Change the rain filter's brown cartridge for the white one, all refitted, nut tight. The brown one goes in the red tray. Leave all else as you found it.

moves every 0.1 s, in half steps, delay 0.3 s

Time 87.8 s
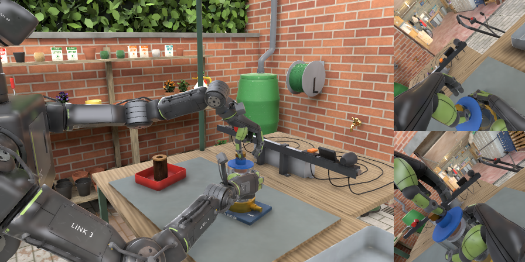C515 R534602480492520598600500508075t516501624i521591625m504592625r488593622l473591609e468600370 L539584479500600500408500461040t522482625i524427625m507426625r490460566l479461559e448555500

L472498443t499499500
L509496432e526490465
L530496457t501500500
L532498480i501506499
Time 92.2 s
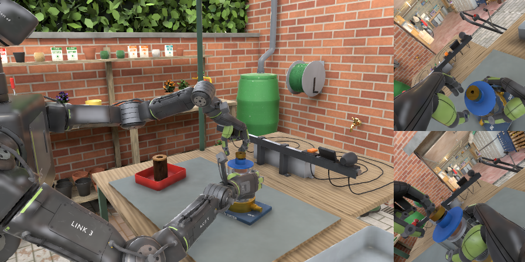C515 R534602481492521598600500508075t516501624i521591625m504593625r488593622l473591608e469600370 L529585487500600500408500460039t515480624i523426625m507426625r490460566l479461559e441558511

L548498451i501507499
L554494516i500501500
L525496554
R497502500 L489498564
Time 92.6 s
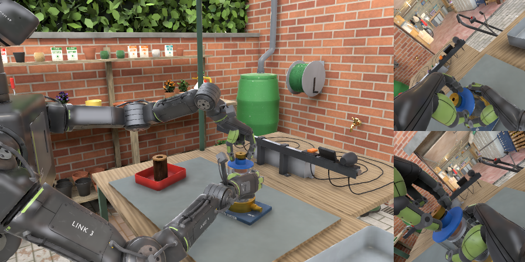C515 R535602481492521598600500508075t516502624i521591625m504593625r488593622l473591608e468600370 L534585472500600500408500460041t515480624i523425625m506423626r490460566l479461559e448557500

L465500539e476508545
L458500510t494499500e479508535
L472500500t492497500e488506518
L490498497t496498500
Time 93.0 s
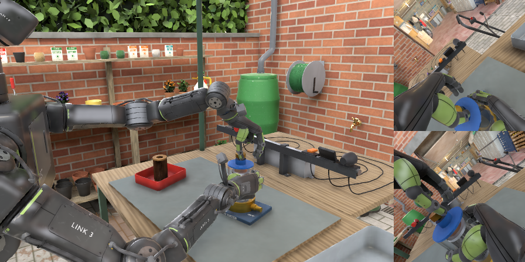C515 R535602480492520598600500508075t516502624i521591625m504593625r488593622l473591608e468600370 L540585478500600500408500461040t520481624i524426625m507426625r490460566l479461559e449556499

Lt500499500
Lt501500500
hold
hold
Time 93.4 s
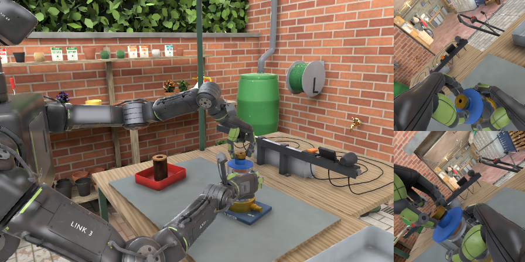C515 R534602481492521598600499508075t516502624i521591625m504593625r488594622l473591608e468600370 L534585480500600500408500460039t514480624i523426625m507426625r490460566l479461559e446557504

hold
hold
L500498497
hold
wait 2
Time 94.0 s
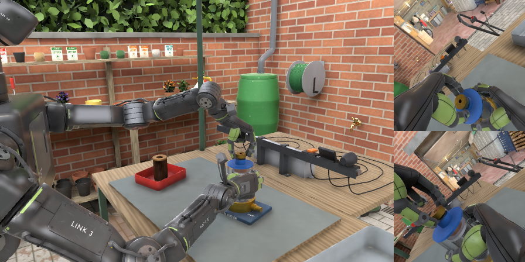C515 R534602481492520598600500508075t516502624i521591625m504593625r488594622l473591608e468600370 L534585480500600500408500460039t515480624i523426625m507426625r490460566l479461559e446557504

L496496499t500495500i500505500m500505500
hold
L496496499t500495500i500505500m500505500
Lt500495500i500505500m500505500
Lt500501500i500505500m499500500
Lt500498500i500501500m500501500
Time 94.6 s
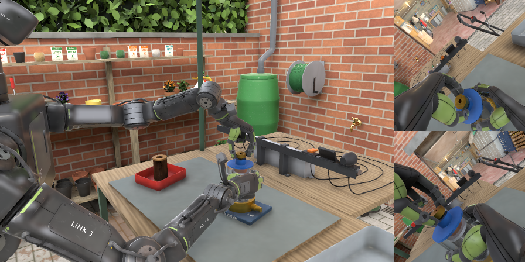C515 R534602481492520598600500508075t516502624i521591625m504593625r488594622l473592608e468600370 L534584479500600500408500460032t515477625i523430625m506430625r490460566l479461559e446556504

Lt501485496i499506498m500507497r500500499l500500499
Lt502473491i498511496m500512495r500500497l500500497
Lt502473491i498512496m499512495l501500497
Li499513496m499513495r500500497
L498496499500502500500r500500497l501499497
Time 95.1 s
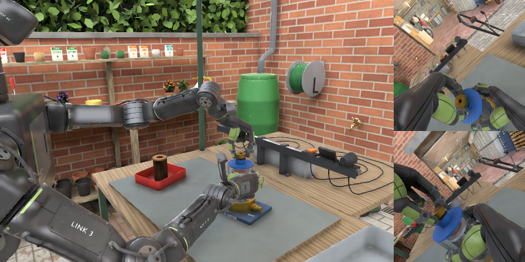C515 R534602480492520598600500508075t516502624i521591625m504593625r488594622l473592608e468600370 L534584479500600500408500460027t515474624i524433625m507432625r490460565l479461559e446556504

L499496502500516500500
L499496502500530500500r500500497
L497498500500538500500r500499497l500500498
L497498500500544500500t501471490i498514496m500514495l500500498
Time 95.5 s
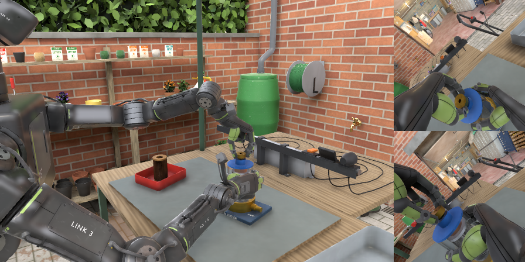C515 R534602480492520598600500508075t516502624i521591625m504593625r488594622l473592608e468600370 L534584479500600500407500462026t516473624i524433625m506432625r490460561l479460555e446557504

L497498500499546502500t502468487i497516495m500516494r500499497
L498498499499546502500t502465485i497518494m500517493l500499499
L498498499500546500500r500499498l500499499
L498498499500546500500
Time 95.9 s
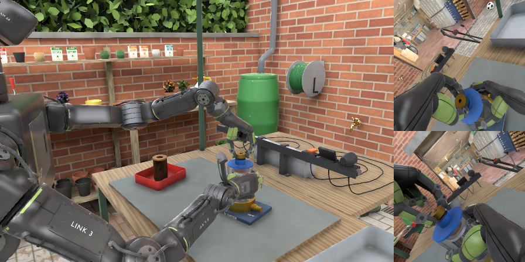C515 R534602480492520598600500508075t516502624i521591625m504593625r488594622l473592608e468600370 L534584480500600500400500491025t516473624i524433625m506432625r490459558l479460553e443558508

L498498499499546502500t501472490i498514496m499514495r500499499l500499499
L498498499499546502500r499499499
L498498499500546500500t502468487i498516495m498516494
L498496499500544500500t500475491i498513496m499512495
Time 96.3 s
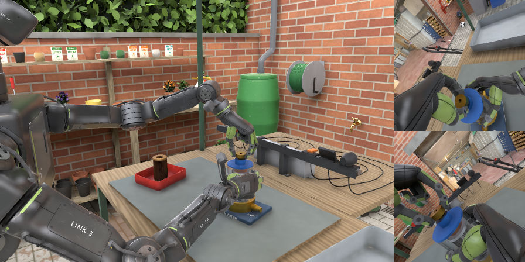C515 R534602481492520598600500508075t515502624i521591625m504593625r488594622l473592608e468600370 L534584480500600500403500526025t516473624i524434625m507432625r490458556l478459551e442558509

L498496499500544500500
L498496499502546501500t501471490i498515496m500514495r500499500
L498496499502546501500t500468488i498517495m500515495
L498494499500544500500t500465485i498519494m500516494
